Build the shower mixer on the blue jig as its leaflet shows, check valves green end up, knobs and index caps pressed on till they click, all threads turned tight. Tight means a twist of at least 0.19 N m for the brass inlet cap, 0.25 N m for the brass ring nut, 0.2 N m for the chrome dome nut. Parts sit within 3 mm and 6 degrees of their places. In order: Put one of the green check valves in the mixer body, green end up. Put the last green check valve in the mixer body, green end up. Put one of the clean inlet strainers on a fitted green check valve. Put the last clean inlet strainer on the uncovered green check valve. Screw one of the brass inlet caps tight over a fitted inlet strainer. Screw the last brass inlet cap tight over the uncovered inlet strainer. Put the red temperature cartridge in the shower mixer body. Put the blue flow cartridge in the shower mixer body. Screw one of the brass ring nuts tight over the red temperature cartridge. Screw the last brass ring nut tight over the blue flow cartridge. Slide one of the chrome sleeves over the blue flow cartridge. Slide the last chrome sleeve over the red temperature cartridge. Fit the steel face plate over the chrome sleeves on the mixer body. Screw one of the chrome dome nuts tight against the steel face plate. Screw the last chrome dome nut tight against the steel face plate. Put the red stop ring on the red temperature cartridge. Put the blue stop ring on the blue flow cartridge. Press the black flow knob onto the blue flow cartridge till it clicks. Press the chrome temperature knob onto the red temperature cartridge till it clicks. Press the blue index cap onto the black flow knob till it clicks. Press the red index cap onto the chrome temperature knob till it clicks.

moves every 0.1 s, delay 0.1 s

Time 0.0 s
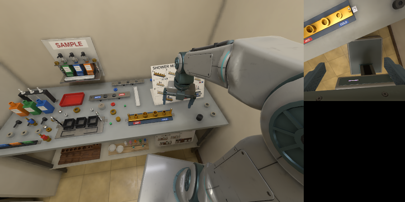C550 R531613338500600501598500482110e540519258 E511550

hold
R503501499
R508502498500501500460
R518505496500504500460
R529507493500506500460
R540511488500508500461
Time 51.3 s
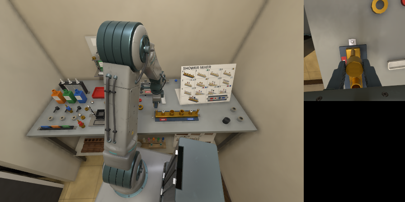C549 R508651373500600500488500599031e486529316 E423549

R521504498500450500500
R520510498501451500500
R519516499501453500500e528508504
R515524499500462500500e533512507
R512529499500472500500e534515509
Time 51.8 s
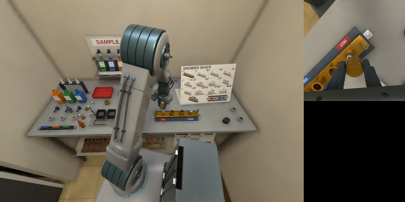C549 R519656372500600500416500555031e497532316 E423549

R506526499500484500500e527514508
R502518500501493500500e518510505
R500509500e509505502
hold
hold
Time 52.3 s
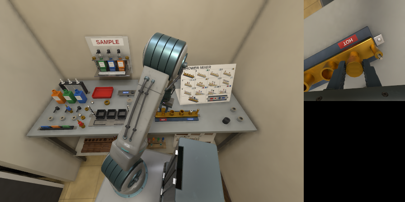C549 R521666372500600501407500536031e509538320 E423549

hold
R500502500
R500505500e505503502
R500505500e507504501
R500504499e507504500
R500503499e505503500
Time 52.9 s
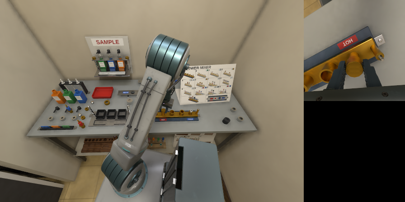C549 R521668372500600501407500537031e511539320 E423549

R499503499e505503500
hold
hold
R499498499
R499493499e502498494
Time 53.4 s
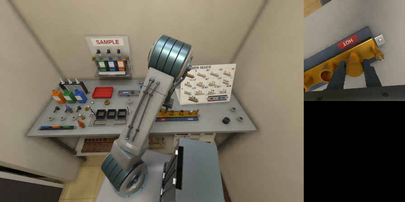C549 R521668372500600501407500537031e512539319 E423549

R500493500
hold
hold
R500503500
R501505500e506504502
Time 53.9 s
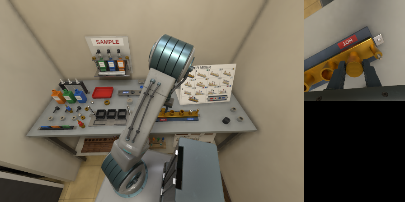C549 R521666372500600501407500537031e513538318 E423549

R501506500e508505501
R500504500e507504500
R499503500e506503500
Re506503500
hold
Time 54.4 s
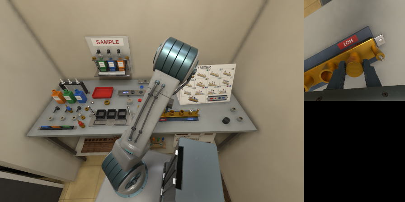C549 R522668372500600501407500537031e516540318 E423549

hold
R499498500
R499493500
R500493500
hold
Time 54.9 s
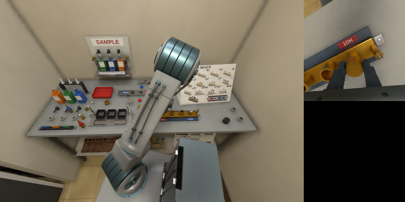C549 R521666372500600501407500537031e516540317 E423549

R500499500
hold
hold
hold
R500503500
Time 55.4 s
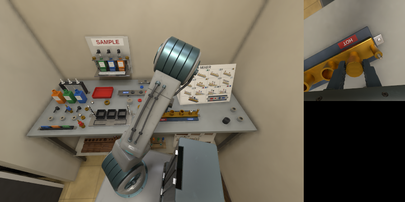C549 R521666372500600501407500537031e516539316 E423549

R500506500
R500507500
R500505501
R500503500
R500502500
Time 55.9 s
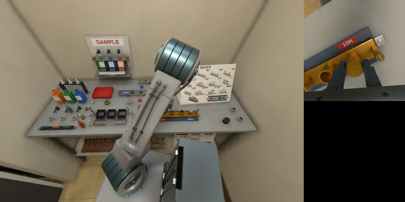C549 R521668372500600500407500537031e517541318 E423549

hold
hold
R500501501500522500500
R500501501500545500500
R500501501500556500500
R500501501500556500500
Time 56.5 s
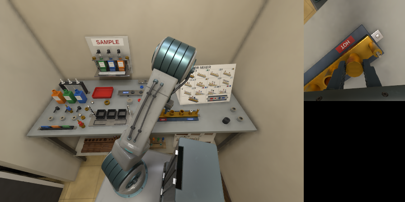C549 R521669372500600501422500563031e514540320 E423549

R500501501500556500500
R500501501500557500500
R501501501500557500500
R501501501500557500500
R501501501500557500500
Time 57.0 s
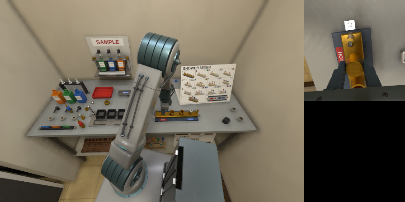C549 R521669372500600501512499599031e504538324 E423549

R501501500500557500500
R501501500500557500500
R501501500500556500500
R501500500500556500500
R501500500500556500500
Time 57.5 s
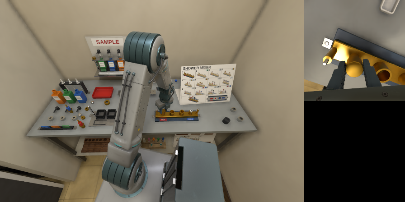C549 R521669372501600501591499542031e495539328 E423549

R501500500500556500500
R501500500500556500500
R500500500500556500500
R500500500500556500500
R500500500500556500500
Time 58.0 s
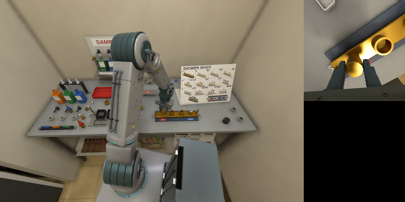C549 R521669372500600500583500445031e485540333 E423549

R500500500500556500500
R500500500500556500500
R500500500500556500500
R499500500500556500500
R499500500500556499500
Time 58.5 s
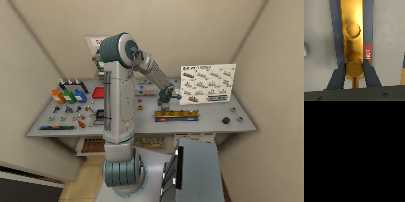C549 R521669372500600500497500400031e475544338 E423549

R499500500500556499500
R499500501501556500500e483510508
R499500501501556500500
R500500501500556500500
R500500501500556499500
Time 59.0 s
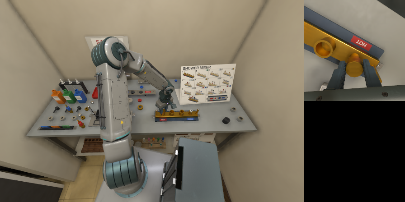C549 R521669372500600500413500450031e465549343 E423549

R500500501500556499500
R500500501500556499500
R500500501500552499500
R500500501500534499500
hold
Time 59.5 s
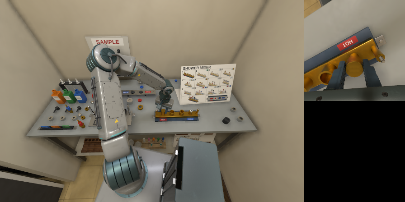C549 R521669372500600500411500546031e455557347 E423549

R501500501500502500500
hold
hold
R501500501500499500510
R501500501500499500509
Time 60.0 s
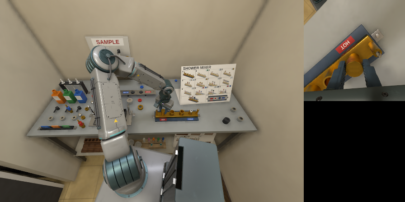C549 R521669372500600500417500556031e454558348 E423549

hold
hold
R499500499500496500500
R500500500500478500500
R500500500500457500500
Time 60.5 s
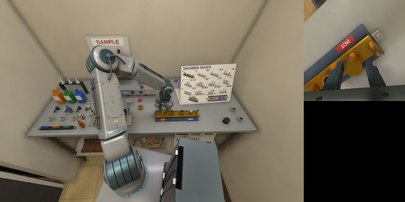C549 R521669372500600500414500551040e455558348 E423549

R500500500500446500500
R500500499500444500500
R500500499500444500500
R500499500500444500500
R500499500500444500500
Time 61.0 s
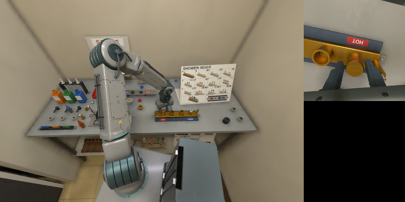C549 R521669372500600500409500459040e463551343 E423549

R500500500500444500500
R501500500500444500500
R500500500500444500500
R500499500499444500500
R500500500499444500500
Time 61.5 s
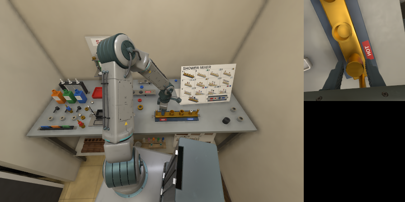C549 R521669372501600501487501401040e474544338 E423549

R500500501500444501500
R500500500500444501500
R500499500500444500500
R500500500500444500500
R500500500500444500500
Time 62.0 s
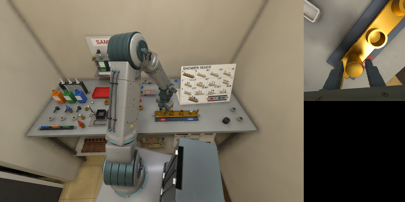C549 R521669373500600501578500437040e484541334 E423549

R500500500500444500500
R499500499500444500500
R499500500500444500500
R500500500500444500500
R500500500500444500500
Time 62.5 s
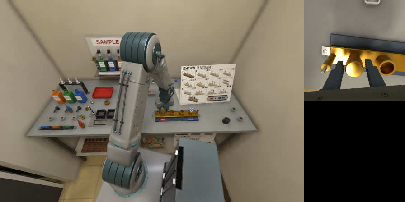C549 R521669373500600501594499533040e493539329 E423549

R500500500500445500500
R500500499500445500500
R500500500500444500500
R500500500500444500500
R500500500500444500500
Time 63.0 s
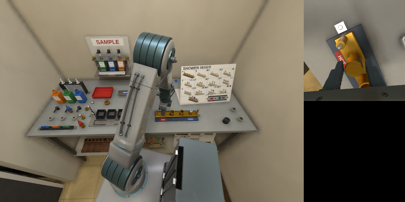C549 R521669372501600501521499598040e502539325 E423549

R500500499500444500500
R500500499500444500500
R500500500500444501500
R500500500500444501500
R500500500500448500500
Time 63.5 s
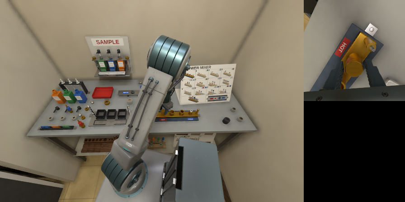C549 R522669372500600500428500570040e512540321 E423549

R499500499500467500500
R499500500500488500500
R500500500
hold
R500499500500500500460
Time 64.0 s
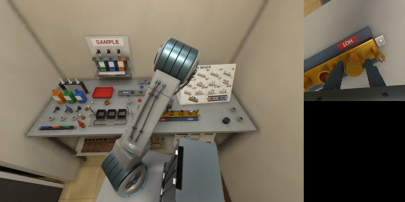C549 R521669372500600500407500536040e516541319 E423549

hold
R500500500
hold
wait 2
R500500500500523500500
R500500500500545500500
